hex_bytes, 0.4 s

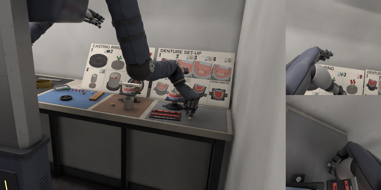R 228 394 970, 0 100 -1, 76 -1 -65, 0, tips 15 37 124, 16 56 126, 6 43 68, -10 40 60, -21 40 54. L -221 15 1253, 81 55 19, 2 29 -96, 96, tips 15 12 123, 21 -106 124, 4 -106 125, -13 -107 122, -28 -104 102. Base. Camera 410, 1 31 95, 100 -3 0

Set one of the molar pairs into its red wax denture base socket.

8017FF7BC800800800FFF8008008008008008008008017E980180C7F97FC8037EE800800800800800800000800800800800800800800800800800800800800800800800800800
